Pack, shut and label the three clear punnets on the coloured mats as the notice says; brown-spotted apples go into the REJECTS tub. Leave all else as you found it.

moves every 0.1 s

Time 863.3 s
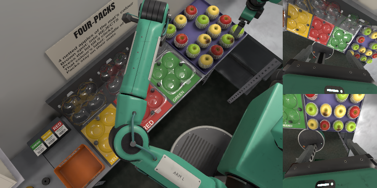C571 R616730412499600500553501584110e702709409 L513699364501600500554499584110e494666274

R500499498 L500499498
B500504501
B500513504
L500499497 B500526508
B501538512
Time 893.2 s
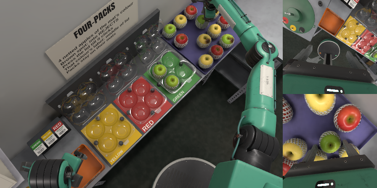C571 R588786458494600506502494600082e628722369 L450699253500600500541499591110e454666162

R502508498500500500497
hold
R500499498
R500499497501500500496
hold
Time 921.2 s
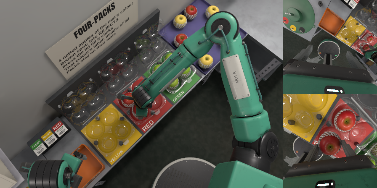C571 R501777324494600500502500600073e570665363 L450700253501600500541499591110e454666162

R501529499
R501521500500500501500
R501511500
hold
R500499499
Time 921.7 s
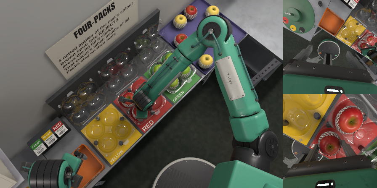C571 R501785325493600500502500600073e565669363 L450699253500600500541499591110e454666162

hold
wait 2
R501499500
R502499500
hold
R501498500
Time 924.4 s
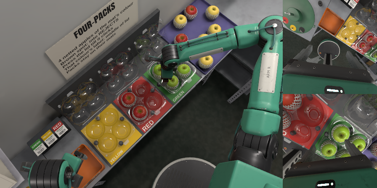C571 R531772370493600502501498600094e623686371 L450699253500600500541499591110e454666162

R531499545e536550495
R530499544e530554492
R531499545502500499500e524551490
R530499545e515539491
R528498547e508523494
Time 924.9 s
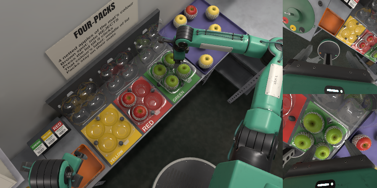C571 R546772394493600504502496600094e639715366 L450699253500600500541499591110e454666162

R526499549502501499500
R524499549
R520500550502500499500
R515500546502500499500
R510499537
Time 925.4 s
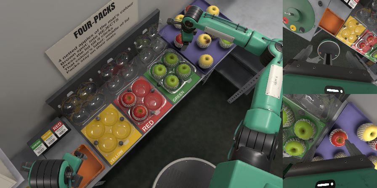C571 R556774420494600505502495600094e638713366 L450699253500600500541499591110e454666162

R506498524
R503497511
R502497502
hold
hold
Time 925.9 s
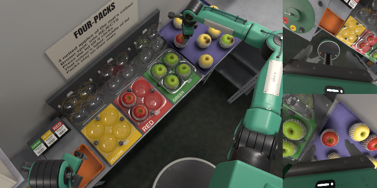C571 R557774427494600506502494600094e635704368 L450699253500600500541499591110e454666162

R502498498501500500500
R501499498501500500496
R501506498
R501515500500500500496
R501521500
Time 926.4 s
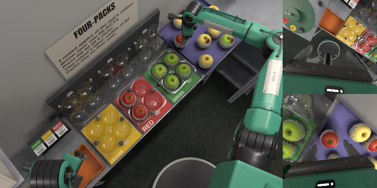C571 R557778427494600506502494600086e633701369 L450699253500600500541499591110e454666162

R500522500501500500496
R500521499
R501516499500500501497
R501508498
hold
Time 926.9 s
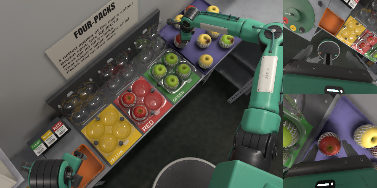C571 R557788427494600506502494600079e627694371 L450699253500600500541499591110e454666162

R501498498
R501498498500500500496
hold
R501498498500500500496
hold
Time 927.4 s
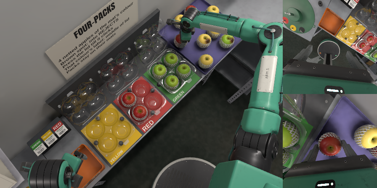C571 R557788427494600506502494600074e627694371 L450699253500600500541499591110e454666162

R502496498
R502486498
R501472498500500500496
R500457494
R500449487e522540494
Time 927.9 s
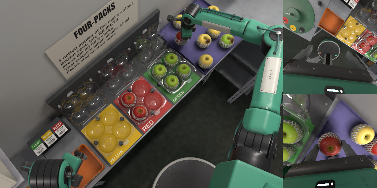C571 R556779427494600506502494600074e632699369 L450699253500600500541499591110e454666162

R498458471e520551491
R497475457499500500500e515543490
R487487450
R475494450499500500500
R467497452
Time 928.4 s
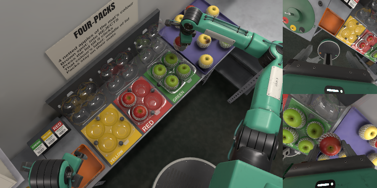C571 R551766408494600506502494600074e639717366 L451699253500600500541500591110e454666162

R464498455498500500500
R463498458e469421512
R463498459499500501500e460424508
R461499457
R460498458498500501500
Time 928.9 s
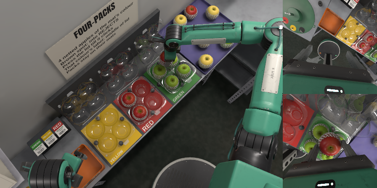C571 R531766386494600504502496600074e623684370 L450699253500600500541499591110e454666162

R458499458
R458500458498499501500
R459501458
R460503457498500501500
R464514461
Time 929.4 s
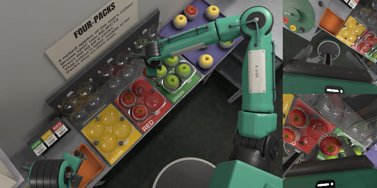C571 R510766366494600501502499600074e597668369 L450699253500600500541500591110e454666162

R470526468499500501500
R482533480
R494533491
R500529497
R501522498
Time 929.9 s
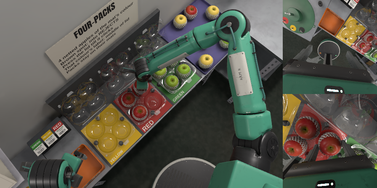C571 R502782357493600500502500600074e580671368 L450699253500600500541500591110e454666162

R501511498500499500500
R501503498
hold
hold
R501499498500500500521
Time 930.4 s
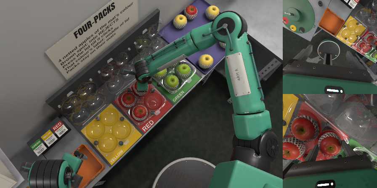C571 R502785357493600500502500600074e578672368 L450699253500600500541499591110e454666162

hold
hold
hold
R501497499
R501486500
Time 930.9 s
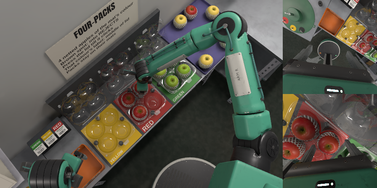C571 R502785357493600500502500600095e578672368 L450699253500600500541499591110e454666162

R504473502
R515469512501501501500
R528474525503501501500
R538484535504502501500
R541493539504502500500
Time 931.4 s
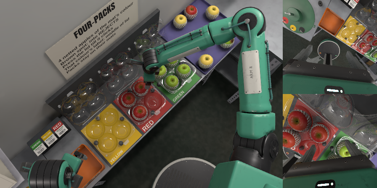C571 R511773367491600504503497600095e596670370 L450699253500600500541499591110e454666162

R543498541504501500500
R543499541504501500500
R543499541504502501500e552535500
R543498540505502501500e553546497
R537499534e547557495
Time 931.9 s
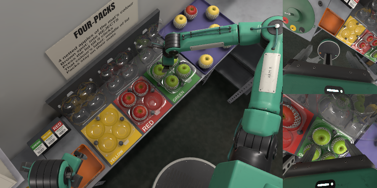C571 R533773389490599510506490599095e626687370 L450699253501600500541499591110e454666162

R528499526503501500500e536573494
R523500523503501500500e524574490
R526500526504501500500e518565486
R532499535504501500500e513547486
R535498544504502500500
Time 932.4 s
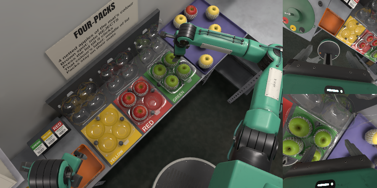C571 R547773404488598516507485599095e640724363 L450699253501600500541499591110e454666162

R534499549505502500500
R529498551505501500500
R526498554505501501500
R523498556505502501500
R520498556505502501500e490476511
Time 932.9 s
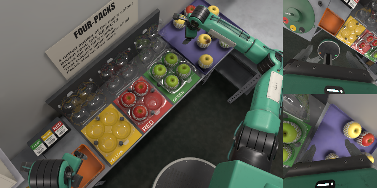C571 R561774431487597522510479597095e641727362 L450699253500600500541499591110e454666162

R517497552505502500500
R514496541505501500500
R512496531504501500500
R511496526503501501500
R512496527503501501500e487497506
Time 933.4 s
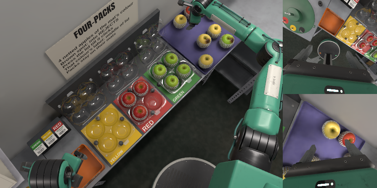C571 R566774452487595528512474596095e636715367 L450699253500600500541499591110e454666162

R512497529503501501500e483519503
R511498529503501500500e476533503
R510499530503501500500e469534503
R509500528e466525504
R509500526502501500500
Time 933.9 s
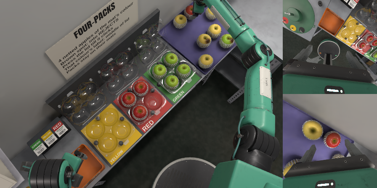C571 R571774469486594532513470594095e624726369 L450699253500600500541499591110e454666162

R507498517502501500500
R504498507 L501499498
hold
hold
hold
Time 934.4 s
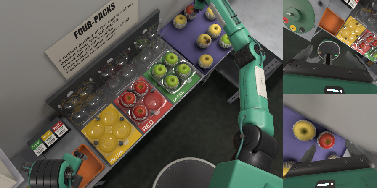C571 R573774474486593534514468594095e618727370 L450699253500600500541499591110e454666162

hold
R500498497
R500498496
hold
hold
hold
